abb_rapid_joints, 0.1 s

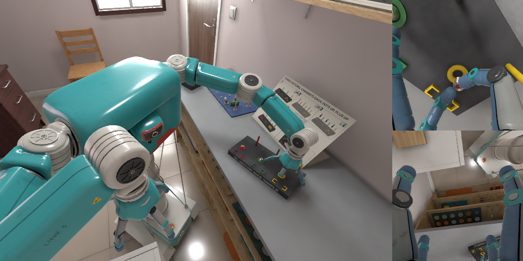R joints 81 69 -43 124 113 -109 -12, 339 -247 324, 0 0 -100, 0 100 0, 126, tips 0 -73 123, 72 0 123, 0 72 123, -72 0 123. L joints 80 36 -86 47 -82 75 103, 611 265 58, 0 0 -100, 23 97 0, 9, tips 0 11 112, 86 0 116, 0 -12 112, -86 0 116. Torso joints 427. Base. Camera 516 -326 745, -37 61 -70, 85 53 2
T_ROB_R: MoveAbsJ [81.5,69.5,-42.7,124.2,113.4,-108.8,-12.1], vmax, fine, tool0;
T_ROB_R: g_MoveTo 126.1;
T_ROB_R: Set_thumb [0.0,-72.6,123.2];
T_ROB_R: Set_index [72.4,0.0,123.3];
T_ROB_R: Set_middle [0.0,72.4,123.3];
T_ROB_R: Set_ring [-72.4,0.0,123.3];
T_ROB_L: MoveAbsJ [80.4,35.7,-86.4,46.9,-82.3,74.8,102.9], vmax, fine, tool0;
T_ROB_L: g_MoveTo 9.3;
T_ROB_L: Set_thumb [0.0,10.9,111.6];
T_ROB_L: Set_index [86.4,0.0,115.6];
T_ROB_L: Set_middle [0.0,-11.8,111.8];
T_ROB_L: Set_ring [-86.0,0.0,116.5];
Set_torso [426.7];
Set_base [0.0,0.0,0.0];

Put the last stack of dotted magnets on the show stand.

T_ROB_R: Set_index [72.3,0.0,123.3];
T_ROB_L: MoveAbsJ [79.6,35.4,-86.6,46.8,-82.6,73.9,103.0], vmax, fine, tool0;
T_ROB_L: g_MoveTo 0.0;
T_ROB_L: Set_thumb [0.0,7.6,108.9];
T_ROB_L: Set_index [86.1,0.0,115.7];
T_ROB_L: Set_middle [0.0,-7.5,108.6];
T_ROB_L: Set_ring [-85.3,0.0,116.7];
Set_base [-0.2,0.0,0.0];
